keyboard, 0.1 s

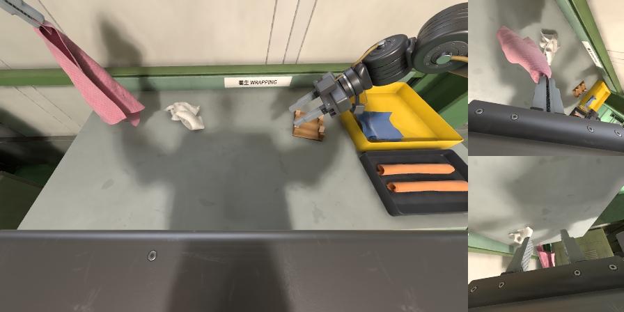R 183 326 347, -71 70 -3, 3 -1 -100, 49. L -386 111 385, 33 89 31, 78 -45 44, 2. Base. Head 0 58. Camera 514, 0 85 53, 100 0 0

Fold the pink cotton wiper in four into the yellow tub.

L> d12 r12 s6 i1 e3 x2
